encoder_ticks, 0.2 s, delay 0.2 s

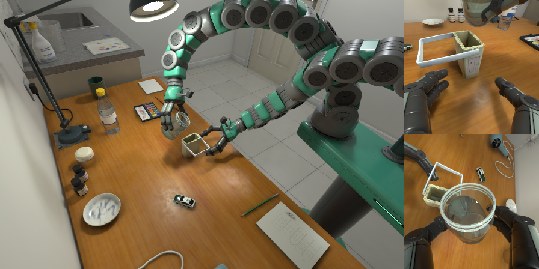R joints 43 17 -7 16 50 27 -84, 677 -380 891, 21 63 -75, 75 39 53, 60, tips 0 -42 145, 12 34 146, -12 36 147. L joints -76 19 11 24 63 -18 56, 557 -357 786, 85 -15 -50, -17 -99 0, 85, tips 0 52 146, 12 -51 147, -12 -51 147. Camera 825 223 1415, -29 -68 -67, -93 36 4
2532,2241,1966,2234,2615,2353,1088,60,0,-42,145,12,34,146,-12,36,147,1189,2266,2174,2316,2764,1843,2685,85,0,52,146,12,-51,147,-12,-51,147

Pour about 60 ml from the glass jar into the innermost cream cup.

2532,2241,1966,2234,2614,2354,1089,46,0,-10,137,12,10,140,-12,11,141,1189,2266,2174,2316,2763,1843,2686,86,0,52,146,12,-51,147,-12,-51,147
